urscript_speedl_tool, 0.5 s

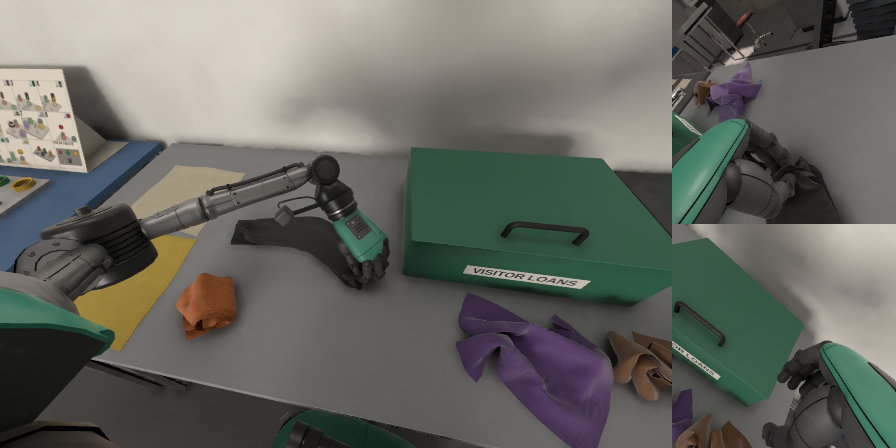R 472 196 142, 0 100 0, 11 0 99, 47, tips 15 16 124, 21 78 125, 4 78 125, -13 78 122, -27 80 109. L 28 460 279, 3 100 -3, -68 4 73, 2, tips 16 -43 121, 21 -59 124, 4 -60 124, -13 -58 122, -28 -60 110. Base. Head 19 40. Camera 480, -3 74 67, 100 5 0

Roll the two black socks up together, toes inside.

speedl(in_tool([0.000, 0.000, 0.000, 0.00, 0.00, 0.00]), a=5) # right
rq_move(131) # right
set_thumb([0.000, 0.000, 0.000]) # right
set_index([0.000, 0.000, 0.000]) # right
set_middle([0.000, 0.000, 0.000]) # right
set_ring([0.000, 0.000, 0.000]) # right
set_little([0.000, 0.000, 0.000]) # right
speedl(in_tool([0.000, 0.003, -0.003, 0.16, 0.00, 0.00]), a=5) # left
rq_move(255) # left
set_thumb([0.001, -0.002, 0.000]) # left
set_index([0.001, 0.002, -0.001]) # left
set_middle([0.001, 0.002, 0.000]) # left
set_ring([0.000, 0.005, 0.000]) # left
set_little([0.000, 0.005, 0.000]) # left
set_base([0.000, 0.000, 0.000])
set_head([0.00, 0.00])
